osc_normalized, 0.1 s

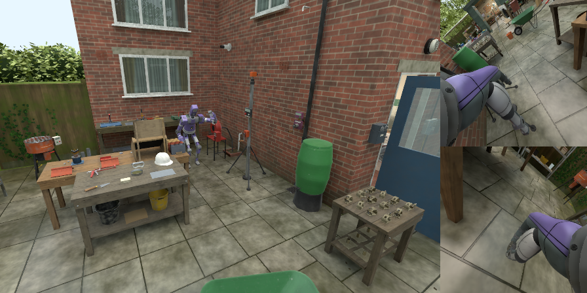R 156 -326 446, 0 9 -100, 1 -100 -9, 11, tips 15 29 124, 15 64 126, 7 45 63, -10 43 55. L 499 253 1099, 0 0 -100, -100 0 0, 72, tips 15 12 123, 15 -106 124, 6 -44 74, -10 -40 66. Base. Camera 4222 -1526 2097, -83 44 -34, 46 89 1

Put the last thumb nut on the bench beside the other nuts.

[0.000, 0.000, 0.000, 0.000, 0.000, 0.000, 1.00, 0.000, 0.000, 0.000, 0.000, 0.000, 0.000, 0.000, 0.000, 0.000, 0.000, 0.000, 0.000, 0.000, 0.000, 0.000, 0.000, 0.000, 0.000, -0.50, 0.000, 0.000, 0.000, 0.000, 0.000, 0.000, 0.000, 0.000, 0.000, 0.000, 0.000, 0.000, -0.122, 0.000, -0.002]
